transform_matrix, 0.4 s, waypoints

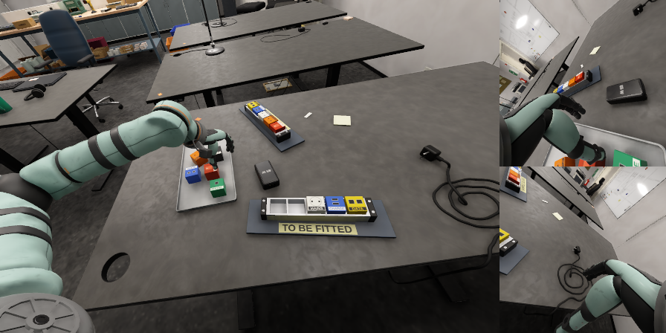R 515 -257 180, 0 0 -100, 100 0 0, 81, tips 13 -10 103, 18 89 104, 3 90 105. L 547 329 110, 0 0 -100, -99 11 0, 61, tips 13 -2 105, 18 -76 106, 4 -76 106. Base. Camera 230 40 501, 57 37 -73, 42 -90 -13
right matrix: 0.000 1.000 -0.002 0.515 1.000 0.000 -0.001 -0.257 -0.001 -0.002 -1.000 0.180; gripper: 0.081; thumb: 0.013 -0.010 0.103; index: 0.018 0.089 0.104; middle: 0.003 0.090 0.105
left matrix: -0.106 -0.994 -0.001 0.547 -0.994 0.106 -0.003 0.329 0.003 0.001 -1.000 0.110; gripper: 0.061; thumb: 0.013 -0.002 0.105; index: 0.018 -0.076 0.106; middle: 0.004 -0.076 0.106
base: 0.000 0.000 0.000

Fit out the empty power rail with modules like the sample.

right matrix: 0.000 1.000 -0.002 0.516 1.000 0.000 -0.001 -0.257 -0.001 -0.002 -1.000 0.179
left matrix: 0.331 -0.944 -0.001 0.549 -0.944 -0.331 0.002 0.379 -0.003 0.001 -1.000 0.096; index: 0.018 -0.075 0.106
